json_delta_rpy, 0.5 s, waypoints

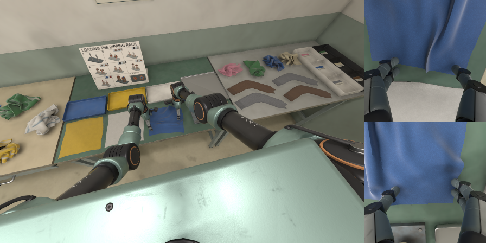R 611 -90 17, 1 7 -100, 100 0 1, 105, tips 0 -61 145, 12 60 147, -12 62 146. L 570 106 23, 1 -7 -100, -100 -1 -1, 107, tips 0 64 145, 12 -60 147, -12 -61 147. Base. Camera 118 -15 769, 47 -11 -88, -23 -97 0

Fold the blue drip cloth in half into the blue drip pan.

{"right": {"position": {"x": -0.3, "y": 0.0, "z": -0.6}, "rotation": {"roll": 0.0, "pitch": 0.2, "yaw": 0.0}, "thumb": {"thumb_x": 0.0, "thumb_y": 0.2, "thumb_z": 0.1}, "index": {"index_x": 0.0, "index_y": 0.3, "index_z": -0.1}, "middle": {"middle_x": 0.0, "middle_y": -2.0, "middle_z": 0.9}}, "left": {"position": {"x": -4.6, "y": -4.0, "z": -0.8}, "grip": 0.69, "thumb": {"thumb_x": 0.0, "thumb_y": -7.8, "thumb_z": 1.2}, "index": {"index_x": 0.0, "index_y": 12.6, "index_z": 0.1}, "middle": {"middle_x": 0.0, "middle_y": 14.4, "middle_z": 0.0}}, "base": {"forward": -0.2, "left": -0.1, "turn_left": 0.0}}
